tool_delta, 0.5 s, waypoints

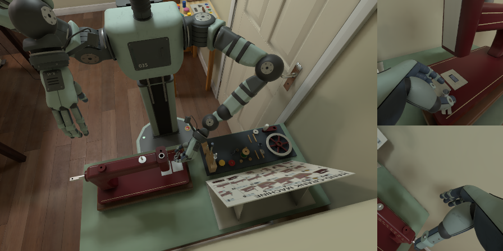R -247 370 262, 0 100 0, 24 0 -97, 81, tips 13 -10 103, 18 89 104, 3 90 105, -11 90 102. L -51 762 327, -76 64 -2, -3 -1 100, 18, tips 13 -18 104, 13 -60 105, 6 -37 62, -8 -34 55. Base. Camera 849, 0 85 53, 100 0 0

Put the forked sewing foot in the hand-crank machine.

R500500500500500500500 L492500508500500500499t500499500i500501500m500500499r500500499 B500500500
